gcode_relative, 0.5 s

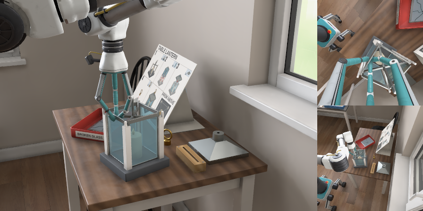R 350 -485 178, 0 0 -100, 29 -96 0, 0, tips 0 -9 198, 4 3 199, -4 3 198. Base. Camera -696 -254 605, 89 -31 -35, -33 -94 -1

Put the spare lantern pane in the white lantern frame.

G91 G1 X-0.4 Y0.3 Z24.1 A0.0 B0.0 C0.0 S7.7
M100 (thumb) 0.0 -16.5 5.4
M100 (index) 18.3 11.4 7.9
M100 (middle) -18.9 11.7 8.0
